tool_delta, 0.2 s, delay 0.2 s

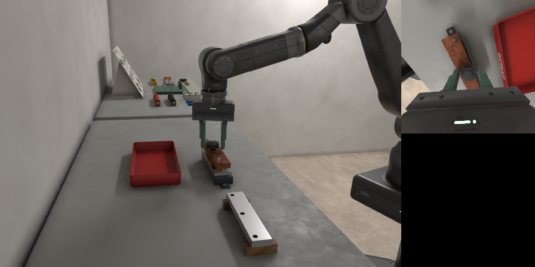R 39 310 844, 1 100 0, -99 1 11, 43. Base. Camera 391, 0 31 95, 100 -2 0

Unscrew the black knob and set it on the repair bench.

R500500500499500496477
